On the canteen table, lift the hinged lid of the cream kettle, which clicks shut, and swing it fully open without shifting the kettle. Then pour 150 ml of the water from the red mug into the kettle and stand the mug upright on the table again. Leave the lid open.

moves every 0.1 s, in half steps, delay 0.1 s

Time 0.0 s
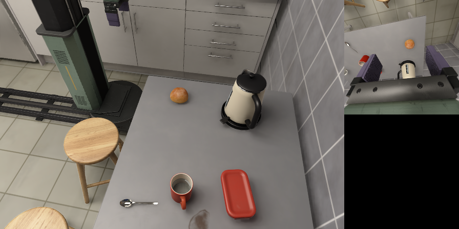C552 R455617456500600500519500598094e444568478

hold
R500502500
R500508500e500508500
R500518500e500518500
R500526500e500526500
R500534500e500534500
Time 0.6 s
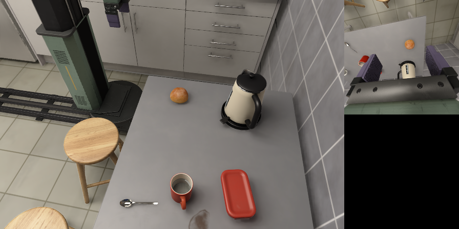C552 R455618456500600500519500598094e444570478

R500542500e500540500
R500548500e500544500
R500554500e500544500
R500556500e500542500
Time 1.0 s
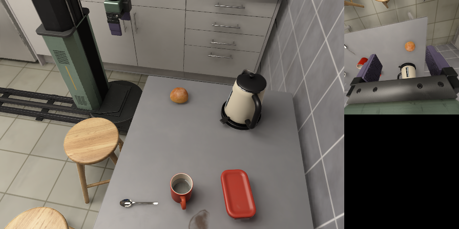C552 R455627456500600500519500598094e444578478

R500556500e500542500
R500554500e500542500
R500556500e500542500
R500556500e500542500
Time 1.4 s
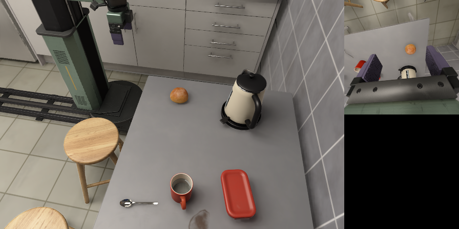C552 R455637456500600500519500598094e444588478

R500556500e500542500
R500556500e500542500
R500556500e500542500
R500556500e500542500
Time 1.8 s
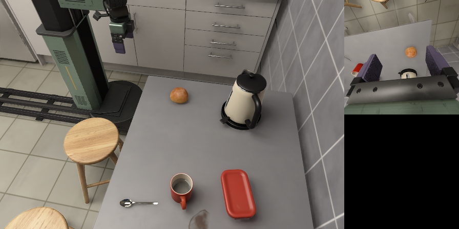C552 R455647456500600500519500598094e444598478

R500556500e500542500
R500556500e500542500
R500556500e500542500
R500558500e500542500
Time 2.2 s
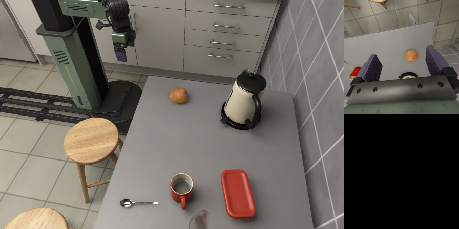C552 R455657456500600500519500598094e444608478

R500556500e500542500
R500558500e500542500
R500554500e500542500
R500556500e500542500
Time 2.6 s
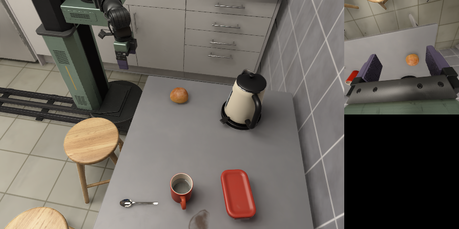C552 R455667456500600500519500598094e444618478

R500554500e500542500
R500556500e500542500
R500556500e500542500
R500554500e500542500
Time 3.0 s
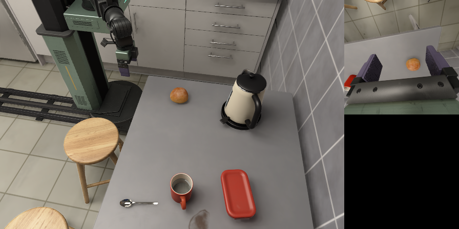C552 R455677456500600500519500598094e444628478

R500548500e500542500
R500538500e500538500
R500526500e500526500
R500514500e500514500
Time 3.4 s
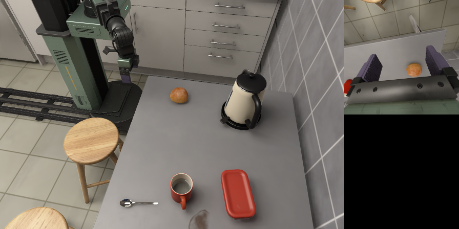C552 R455687456500600500519500598094e444638478

hold
hold
R503498500500500500460
R518500496499500494460
